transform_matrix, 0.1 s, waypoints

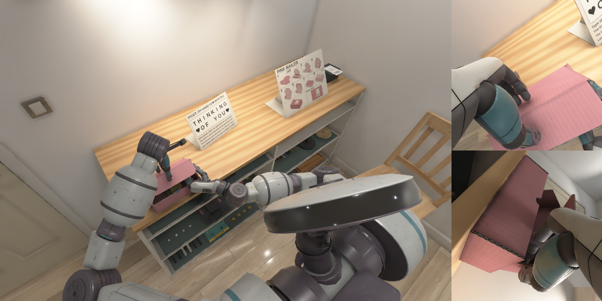R 729 8 959, 99 -14 8, 13 99 10, 2, tips 19 40 153, 29 60 152, 7 64 154. L 727 125 1031, -18 0 -98, -98 0 18, 56, tips 22 -20 153, 30 -96 154, 6 -96 154. Base. Camera 97 266 1839, 53 -39 -75, -60 -80 -1
right matrix: 0.091 0.129 0.987 0.729 0.090 0.986 -0.137 0.008 -0.992 0.101 0.078 0.959; gripper: 0.002; thumb: 0.019 0.040 0.153; index: 0.029 0.060 0.152; middle: 0.007 0.064 0.154
left matrix: 0.000 -0.983 -0.184 0.727 -1.000 0.001 -0.004 0.125 0.004 0.184 -0.983 1.031; gripper: 0.056; thumb: 0.022 -0.020 0.153; index: 0.030 -0.096 0.154; middle: 0.006 -0.096 0.154
base: 0.000 0.000 0.000

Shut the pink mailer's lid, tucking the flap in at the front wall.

right matrix: 0.083 0.130 0.988 0.687 0.090 0.986 -0.137 0.002 -0.993 0.100 0.070 0.959; gripper: 0.015; thumb: 0.021 0.035 0.153; index: 0.030 0.073 0.154; middle: 0.007 0.073 0.154
left matrix: -0.002 -0.980 -0.200 0.727 -1.000 0.003 -0.002 0.123 0.003 0.200 -0.980 1.032; thumb: 0.022 -0.020 0.154
